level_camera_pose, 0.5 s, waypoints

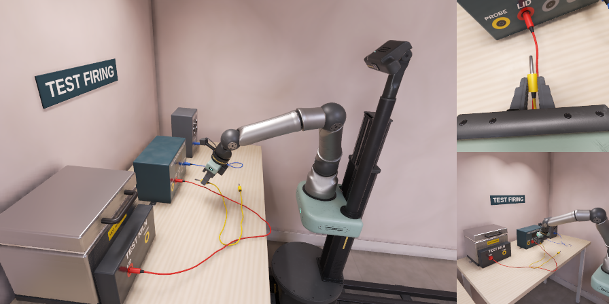R -61 563 884, -41 90 17, 36 -1 93, 14. Base. Camera 658, 2 44 90, 100 -6 0
R485641471459590517536499593014 B500500500

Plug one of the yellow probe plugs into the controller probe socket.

R474647468456590504509500600000
